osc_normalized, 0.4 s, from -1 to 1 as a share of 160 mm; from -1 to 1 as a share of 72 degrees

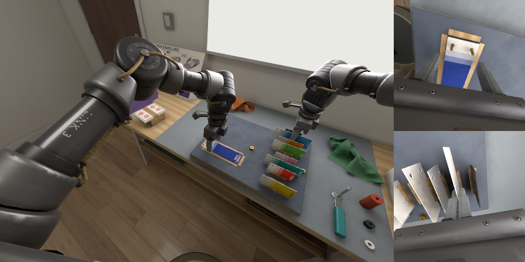R 649 -337 875, 0 0 -100, 91 -42 0, 1. L 582 5 854, 0 0 -100, 91 -42 0, 71. Base. Camera 133 12 1351, 71 11 -69, 15 -99 0

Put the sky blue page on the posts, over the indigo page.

[-0.187, 0.202, 0.371, 0.074, 0.102, -0.046, 1.00, -0.152, -0.229, 0.351, -0.106, -0.153, -0.078, -0.30, 0.000, 0.000, 0.000]
